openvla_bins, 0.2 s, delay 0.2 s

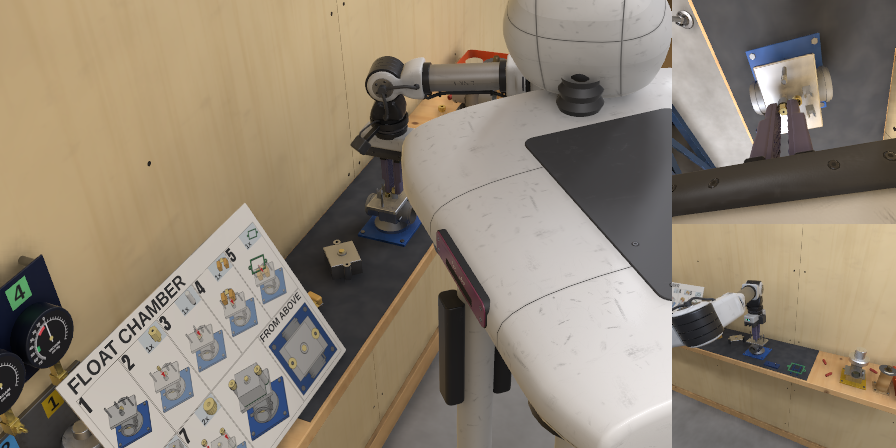R 111 -73 1650, 10 81 58, -88 -20 43, 9. Base. Camera 1004, -10 -81 -58

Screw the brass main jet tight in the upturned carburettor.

128 127 128 128 128 128 56 128 128 128
